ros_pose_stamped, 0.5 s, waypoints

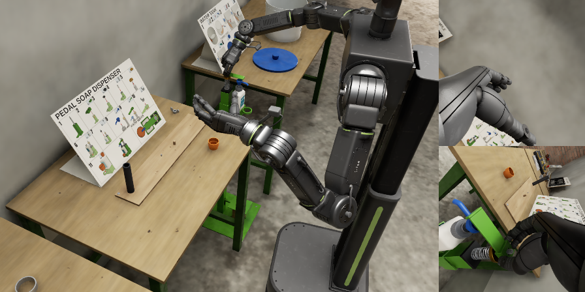R 577 -357 968, 31 -4 -95, 13 99 0, 21, tips 14 22 104, 20 55 105, 6 55 105, -8 36 47, -18 35 43. L 429 366 1350, 55 -82 16, -83 -56 -6, 81, tips 13 10 103, 18 -89 104, 3 -89 105, -11 -90 102, -24 -88 86. Base. Camera 208 1167 1934, 19 -72 -67, -96 -27 3
right_pose: {position: {x: 0.5768, y: -0.3571, z: 0.9681}, orientation: {x: 0.063, y: 0.985, z: -0.008, w: 0.159}}
right_gripper: {position: 0.0206}
right_thumb: {thumb_x: 0.0138, thumb_y: 0.0219, thumb_z: 0.1044}
right_index: {index_x: 0.0205, index_y: 0.0553, index_z: 0.1053}
right_middle: {middle_x: 0.0059, middle_y: 0.0548, middle_z: 0.1050}
right_ring: {ring_x: -0.0082, ring_y: 0.0359, ring_z: 0.0468}
right_little: {little_x: -0.0183, little_y: 0.0347, little_z: 0.0427}
left_pose: {position: {x: 0.4288, y: 0.3656, z: 1.3503}, orientation: {x: 0.561, y: -0.323, z: 0.682, w: 0.339}}
left_gripper: {position: 0.0806}
left_thumb: {thumb_x: 0.0126, thumb_y: 0.0103, thumb_z: 0.1033}
left_index: {index_x: 0.0178, index_y: -0.0890, index_z: 0.1043}
left_middle: {middle_x: 0.0033, middle_y: -0.0895, middle_z: 0.1053}
left_ring: {ring_x: -0.0106, ring_y: -0.0901, ring_z: 0.1021}
left_little: {little_x: -0.0237, little_y: -0.0879, little_z: 0.0857}
base: {forward: 0.0000, left: 0.0000, turn_left: 0.000}

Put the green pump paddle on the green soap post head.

right_pose: {position: {x: 0.5764, y: -0.3573, z: 0.9606}, orientation: {x: 0.063, y: 0.985, z: -0.008, w: 0.159}}
right_gripper: {position: 0.0060}
right_thumb: {thumb_x: 0.0158, thumb_y: 0.0438, thumb_z: 0.0964}
right_index: {index_x: 0.0181, index_y: 0.0452, index_z: 0.1017}
right_middle: {middle_x: 0.0050, middle_y: 0.0434, middle_z: 0.1003}
right_ring: {ring_x: -0.0082, ring_y: 0.0361, ring_z: 0.0465}
right_little: {little_x: -0.0179, little_y: 0.0344, little_z: 0.0430}
left_pose: {position: {x: 0.4288, y: 0.3658, z: 1.3503}, orientation: {x: 0.561, y: -0.323, z: 0.682, w: 0.340}}
base: {forward: 0.0000, left: 0.0001, turn_left: 0.000}
